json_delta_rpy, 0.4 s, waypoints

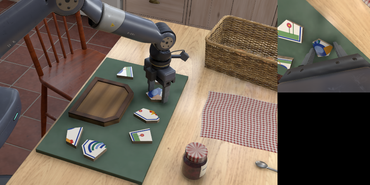R 579 323 32, 1 1 -100, 72 -69 0, 65. Base. Camera 681 -682 849, -13 77 -63, 98 19 3

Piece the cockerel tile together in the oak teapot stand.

{"arm": {"position": {"x": -0.5, "y": -0.7, "z": 2.4}, "rotation": {"roll": 0.1, "pitch": -0.1, "yaw": 0.0}, "grip": 0.47}, "base": {"forward": 0.0, "left": -0.1, "turn_left": 0.0}}
